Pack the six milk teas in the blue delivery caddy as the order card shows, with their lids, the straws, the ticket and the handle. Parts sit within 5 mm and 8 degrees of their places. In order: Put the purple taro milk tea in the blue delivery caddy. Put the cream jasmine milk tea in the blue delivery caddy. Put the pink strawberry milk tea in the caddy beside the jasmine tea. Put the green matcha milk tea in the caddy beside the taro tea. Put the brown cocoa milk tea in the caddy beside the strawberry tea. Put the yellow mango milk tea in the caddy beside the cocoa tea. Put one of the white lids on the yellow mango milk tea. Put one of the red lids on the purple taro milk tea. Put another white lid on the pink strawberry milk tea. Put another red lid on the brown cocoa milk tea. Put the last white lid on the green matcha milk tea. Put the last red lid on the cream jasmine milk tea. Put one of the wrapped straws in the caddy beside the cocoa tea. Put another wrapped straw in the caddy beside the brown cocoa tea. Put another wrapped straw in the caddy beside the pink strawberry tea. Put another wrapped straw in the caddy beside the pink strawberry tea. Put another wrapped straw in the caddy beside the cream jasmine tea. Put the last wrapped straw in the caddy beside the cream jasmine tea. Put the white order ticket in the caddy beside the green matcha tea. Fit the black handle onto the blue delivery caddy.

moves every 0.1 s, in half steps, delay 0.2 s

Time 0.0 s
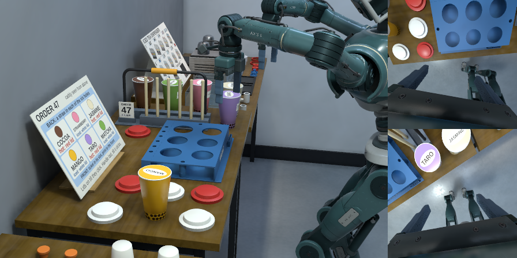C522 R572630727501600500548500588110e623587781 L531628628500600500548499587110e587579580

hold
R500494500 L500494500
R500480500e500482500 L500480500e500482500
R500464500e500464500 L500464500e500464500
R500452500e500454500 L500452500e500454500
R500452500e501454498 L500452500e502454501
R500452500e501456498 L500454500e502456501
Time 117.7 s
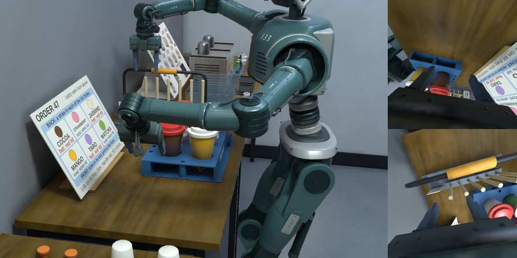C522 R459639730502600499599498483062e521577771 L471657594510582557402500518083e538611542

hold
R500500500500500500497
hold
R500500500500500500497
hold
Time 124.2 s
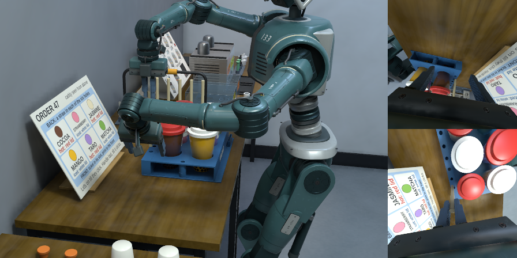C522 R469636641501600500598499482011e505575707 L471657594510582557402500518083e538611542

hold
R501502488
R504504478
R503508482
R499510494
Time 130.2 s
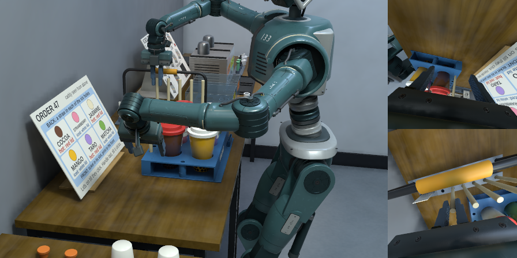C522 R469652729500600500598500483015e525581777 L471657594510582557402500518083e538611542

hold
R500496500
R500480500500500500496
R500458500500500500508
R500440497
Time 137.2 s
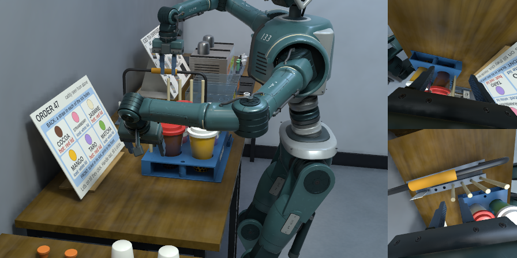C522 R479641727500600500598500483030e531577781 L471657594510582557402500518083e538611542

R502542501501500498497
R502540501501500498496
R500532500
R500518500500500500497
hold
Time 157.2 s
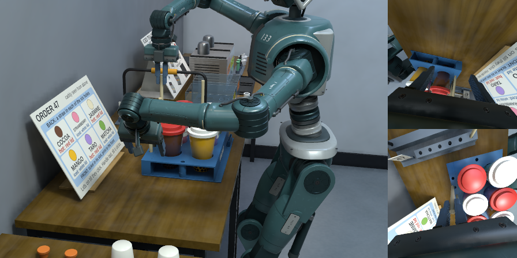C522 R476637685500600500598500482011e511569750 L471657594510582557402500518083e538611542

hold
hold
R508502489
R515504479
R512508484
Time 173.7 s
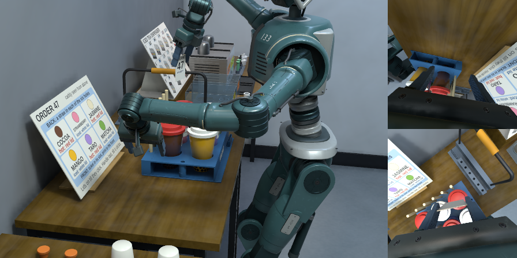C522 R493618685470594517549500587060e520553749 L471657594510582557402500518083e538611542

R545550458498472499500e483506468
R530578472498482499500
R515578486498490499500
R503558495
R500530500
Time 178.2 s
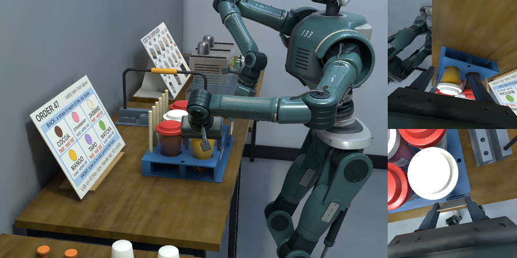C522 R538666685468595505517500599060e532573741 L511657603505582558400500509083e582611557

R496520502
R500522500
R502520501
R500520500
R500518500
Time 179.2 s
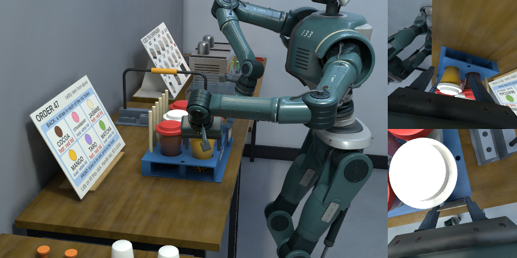C522 R536674687469595507518498598060e531578740 L511657603505582558400500509083e582611557

R500518500
R500518500
R500512500500500500512
R500506500
hold
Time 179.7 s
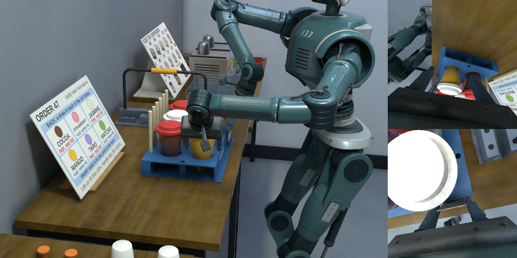C522 R536677687469595507518498598060e530580739 L511657603505582558400500509083e582611557

hold
R501496498
R507480497
R514456498
R514426498
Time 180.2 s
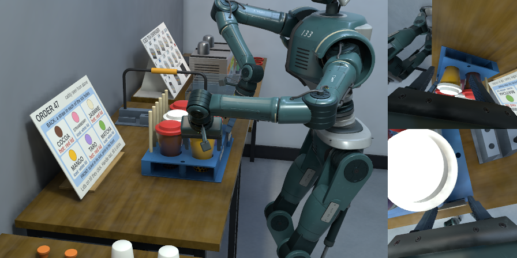C522 R536677687469595507518498598072e530580738 L511657603505582558400500509083e582611557

R510402500
R498394506498500499500e528430543
R487394515496500499497
R466412534488498496500
R447430553481496496496
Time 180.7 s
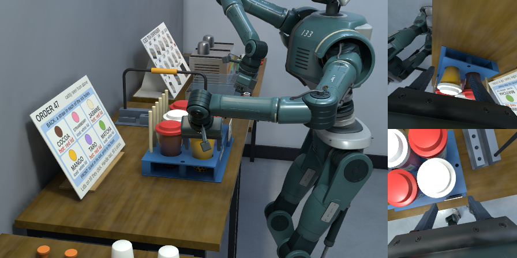C522 R538654687469595506518500598072e535567745 L511657603505582558400500509083e582611557

R435448567475496494500
R431462569475494494497
R429468572473494493500
R426468575473496493497
R429468575473496493500
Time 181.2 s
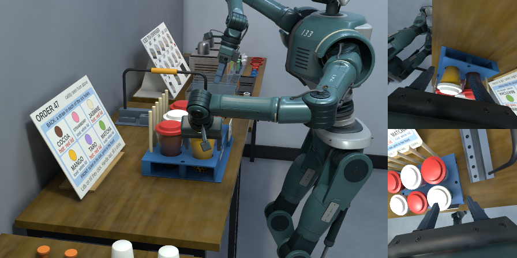C522 R523638702474595485514519597064e546567779 L511657603505582558400500509083e582611557

R429466572473494493497e554540566
R431466571475494494500e544536549
R430466570474494496497e533534536
R430472573472494495500e519528521
R429478575473494493497
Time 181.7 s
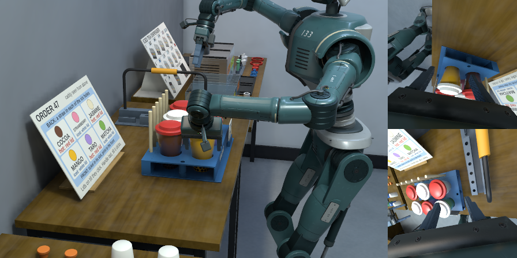C522 R506630719480590462513541590058e560579801 L511657603505582558400500509083e582611557

R428490574473494493500
R429506572475494494497
R433528570476494495500
R439544564481496496497
R453546548487498498500
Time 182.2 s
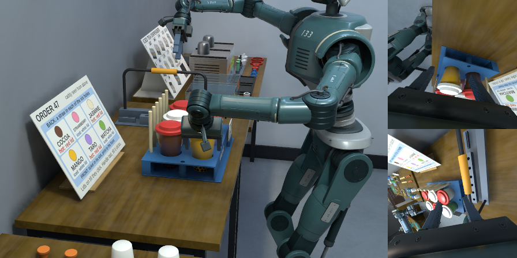C522 R485626741488577438512563576049e561587804 L511657603505582558400500509083e582611557

R469540529493500500497
R485524514497500500500
hold
R499500502
hold
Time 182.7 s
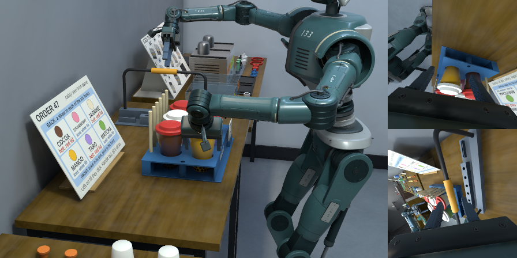C522 R476636750491571430511570570043e555594800 L511657603505582558400500509083e582611557

R500500500
hold
R500502497
R497510488
R496522475498498499500
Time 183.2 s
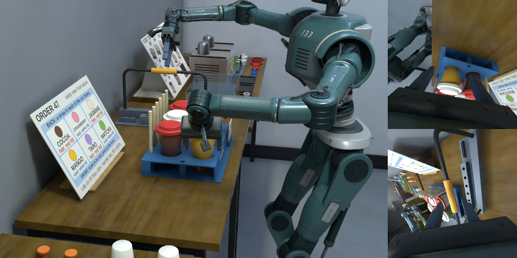C522 R476636750491572431511570571043e555594800 L511657603505582558400500509083e582611557

R494532464
R494536461500500500485
R494534464e487504488
R495528472
R497516483
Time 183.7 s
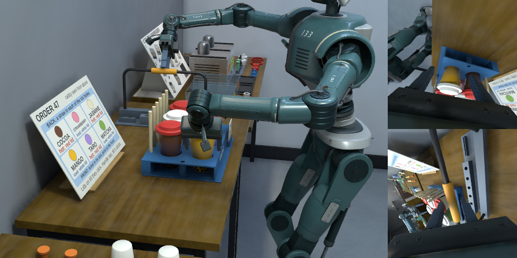C522 R474643742491571430511570570034e552596797 L511657603505582558400500509083e582611557

hold
hold
R500498500500500500472
hold
R500500500
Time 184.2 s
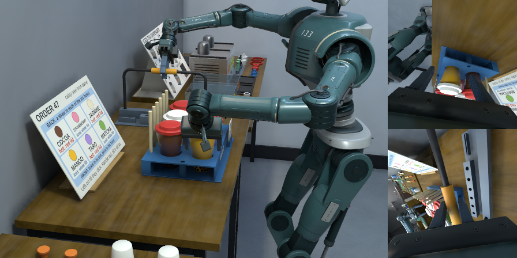C522 R474646739491571431511570571028e551596796 L511657603505582558400500509083e582611557

hold
R499498502
R499480502
R500458500
R502436501
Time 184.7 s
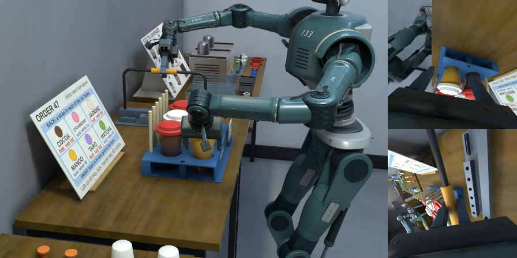C522 R474645739491571430511570570021e551596796 L511657603505582558400500509083e582611557

R500420500
R500408500
R501398496500502500500e502454494
R504392484500508500500
R508396471500516500500
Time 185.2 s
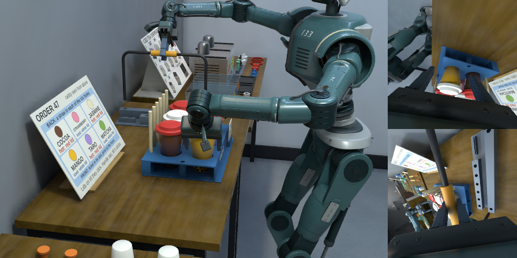C522 R474626740491571431512570570021e551590796 L511657603505582558400500509083e582611557

R514424453500526500500
R516450440500532500500
R518472434499536502500
R519486432499538502500
R518494434500538500500e514464498
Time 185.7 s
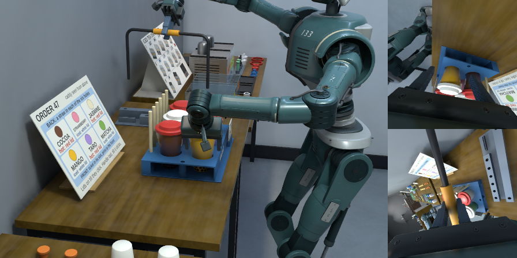C522 R477605728477572434526570567021e555580797 L511657603505582558400500509083e582611557

R519496435500538500500
R519496435500538500500
R519496435500538500500
R519494435500540500500
R521494436500540500500e495432445
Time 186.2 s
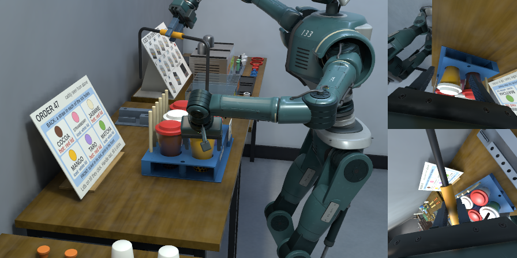C522 R482603711455572447547570554021e558570795 L511657603505582558400500509083e582611557

R521494436500538500500e495430435
R521494436498538499500e493434424
R521496436498538499500
R524496436499538502500
R524494436499538502500
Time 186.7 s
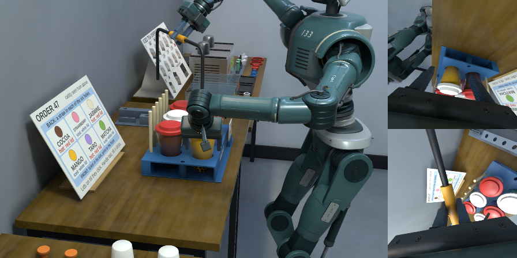C522 R487602694440572466563569535021e556553780 L511657603505582558400500509083e582611557

R526494437498538499500
R526496437498538499500
R524498439500538500500
R526502437500538500500e508480385
R526514437500538500500e510490384
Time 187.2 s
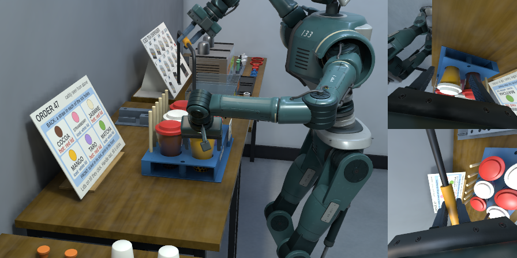C522 R493601677431572490571569511021e555541754 L511657603505582558400500509083e582611557

R524544443500534500500
R521576454500526500500
R513596472500516500500
R507600487500508500500
R505584496497502493500
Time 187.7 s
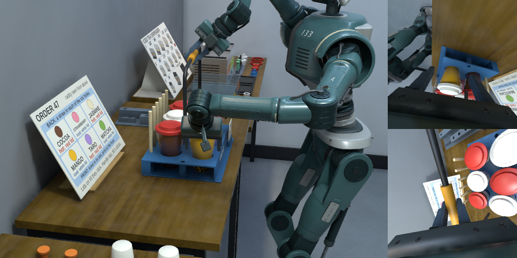C522 R499610663431572510571569491021e555541725 L511657603505582558400500509083e582611557

R504562498497500488500
R502534501
hold
R500500500501500498500
R500498500
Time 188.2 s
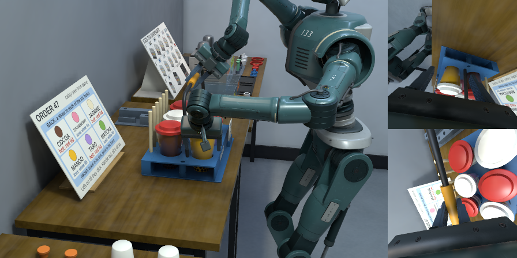C522 R500629662436576512575565487021e550549718 L511657603505582558400500509083e582611557

hold
hold
hold
R498502499499500509500
R497504500498500513500
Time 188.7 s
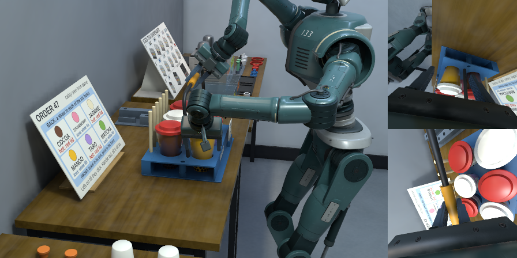C522 R500629662436576512575565488021e550549718 L511657603505582558400500509083e582611557

R498508499499500512500e496508495
R500512500e486516502
R500516500e482520504
R500518500e483518503
R500518500e483520503
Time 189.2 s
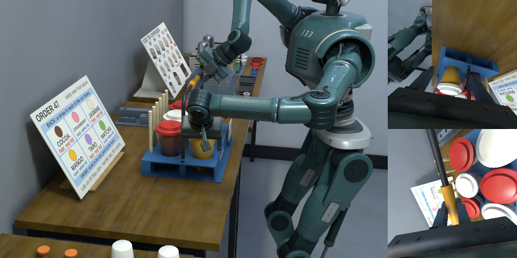C522 R500631662431571511570570487021e549551717 L511657603505582558400500509083e582611557

R500518500e485518504
hold
R500504500
hold
hold
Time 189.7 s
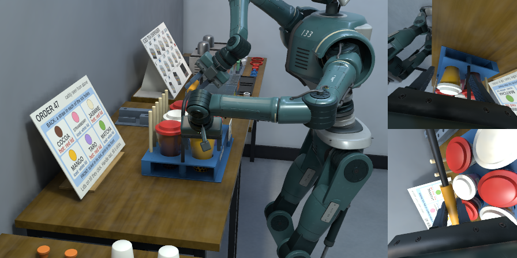C522 R500635662431571511570570487021e545555718 L511657603505582558400500509083e582611557

hold
R500512500
R500524500
R500528500
R501526498e486522499
